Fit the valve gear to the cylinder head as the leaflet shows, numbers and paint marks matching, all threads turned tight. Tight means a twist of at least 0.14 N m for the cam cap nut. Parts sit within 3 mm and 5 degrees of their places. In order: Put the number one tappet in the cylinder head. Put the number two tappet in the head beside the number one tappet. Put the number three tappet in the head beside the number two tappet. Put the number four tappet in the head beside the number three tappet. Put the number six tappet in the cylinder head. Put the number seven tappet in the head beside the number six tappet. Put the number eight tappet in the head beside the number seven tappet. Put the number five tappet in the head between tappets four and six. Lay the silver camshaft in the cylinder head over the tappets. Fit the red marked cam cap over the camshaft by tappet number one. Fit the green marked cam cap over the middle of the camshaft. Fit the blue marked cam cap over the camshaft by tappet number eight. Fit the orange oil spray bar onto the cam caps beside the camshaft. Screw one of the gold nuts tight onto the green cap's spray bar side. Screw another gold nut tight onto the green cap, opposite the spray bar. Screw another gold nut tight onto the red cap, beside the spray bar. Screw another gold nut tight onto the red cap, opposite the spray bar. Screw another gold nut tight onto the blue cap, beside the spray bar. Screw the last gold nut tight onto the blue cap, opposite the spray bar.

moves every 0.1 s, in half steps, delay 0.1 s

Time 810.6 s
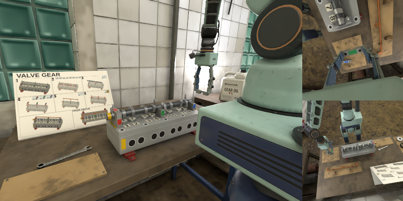C516 R563533448501600501446500584071e548411381

R403482432e475470436
R401488431e479474440
R403494432e482478445
R403498432e482482449
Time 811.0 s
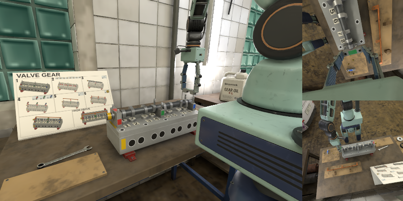C516 R541529433501600501446500584071e542404367

R403500432e484486455
R403500432e483490456
R406500433e484492461
R417500440e487494469
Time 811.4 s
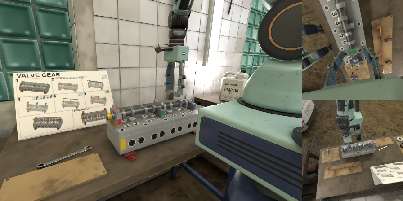C516 R523529420501600501446500584071e538401356

R430500450e488496476
R448500464e490498483
R465500475
R481502488
